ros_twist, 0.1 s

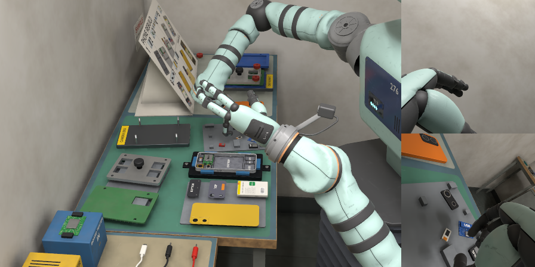R 326 -373 35, 0 0 -100, -98 -20 0, 16, tips 14 19 90, 14 60 92, 5 36 62. L 482 127 452, 16 -97 17, -89 -22 -39, 81, tips 13 10 103, 18 -89 104, 3 -89 105. Base. Camera 684 901 872, -16 -83 -53, -98 22 -4

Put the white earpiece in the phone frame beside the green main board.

right_twist: {linear: {x: -0.036, y: -0.041, z: -0.028}, angular: {x: 0.00, y: 0.00, z: 0.00}}
right_gripper: {position: 0.016}
right_thumb: {thumb_x: 0.000, thumb_y: 0.000, thumb_z: 0.000}
right_index: {index_x: 0.002, index_y: -0.010, index_z: -0.010}
right_middle: {middle_x: 0.000, middle_y: 0.000, middle_z: 0.000}
left_twist: {linear: {x: 0.000, y: 0.000, z: 0.000}, angular: {x: 0.00, y: 0.00, z: 0.00}}
left_gripper: {position: 0.081}
left_thumb: {thumb_x: 0.000, thumb_y: 0.000, thumb_z: 0.000}
left_index: {index_x: 0.000, index_y: 0.000, index_z: 0.000}
left_middle: {middle_x: 0.000, middle_y: 0.000, middle_z: 0.000}
cmd_vel: {linear: {x: 0.000, y: 0.000}, angular: {z: 0.00}}
